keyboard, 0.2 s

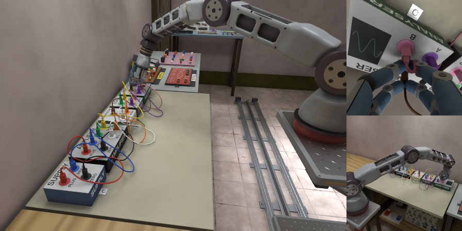R -185 424 1074, -36 92 -16, 39 0 -92, 0, tips 19 -3 145, 18 6 146, -18 8 147, -18 -7 147. Base. Camera 514, 1 49 87, 100 -2 0

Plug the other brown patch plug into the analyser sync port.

> a1 f5 s1
